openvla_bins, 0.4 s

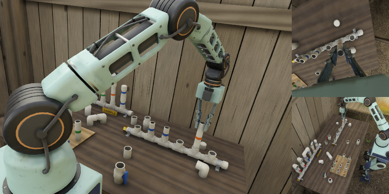R 244 120 815, -11 93 35, 84 28 -47, 25. Base. Camera 564, 12 -92 -37

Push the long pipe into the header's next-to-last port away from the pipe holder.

128 125 127 128 128 128 75 128 128 128
